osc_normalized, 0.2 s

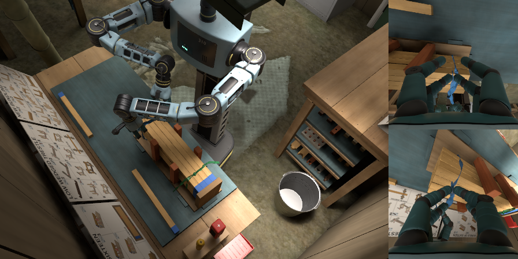R 357 -5 231, 40 14 -91, -32 95 1, 1, tips 19 -9 132, 19 8 130, -19 33 132, -19 -18 131. L 481 -21 211, -13 2 -99, -13 -99 0, 26, tips 18 21 131, 19 -21 131, -19 -8 127, -19 8 127. Base. Camera 898 541 1414, -42 -27 -87, -62 79 5

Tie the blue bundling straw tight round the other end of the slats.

[-0.068, 0.012, -0.030, -0.029, 0.212, -0.244, 1.00, 0.000, 0.000, 0.000, 0.000, 0.000, 0.000, 0.000, 0.000, 0.000, 0.000, 0.000, 0.000, 0.020, -0.022, -0.008, -0.013, -0.087, -0.018, 0.55, 0.000, 0.000, 0.000, 0.000, 0.000, 0.000, 0.000, 0.000, 0.000, 0.000, 0.000, 0.000, 0.000, 0.000, 0.000]
